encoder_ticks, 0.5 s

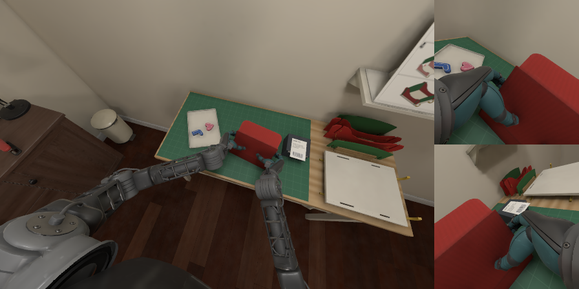R joints 5 12 -35 106 -24 -60 121, 563 -63 119, 60 56 -57, 58 -80 -17, 72, tips 14 3 125, 23 90 126, 6 90 125, -10 40 66. L joints 16 29 -46 107 -11 -55 129, 571 82 120, 52 -64 -56, -69 -70 16, 72, tips 15 -3 124, 24 -90 125, 7 -90 125, -10 -40 66. Torso joints 428. Base. Camera 215 29 771, 39 20 -90, 46 -89 0
2110,2186,1653,3253,1773,1362,3428,72,14,3,125,23,90,126,6,90,125,-10,40,66,2227,2383,1530,3263,1926,1417,3518,72,15,-3,124,24,-90,125,7,-90,125,-10,-40,66,428,0,0,2048

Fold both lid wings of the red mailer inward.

2048,2255,1692,3369,1839,1352,3437,71,15,3,125,24,90,126,6,90,125,-10,40,67,2165,2468,1583,3364,1979,1430,3545,71,15,-4,124,23,-89,125,7,-90,125,-10,-40,66,428,0,0,2048
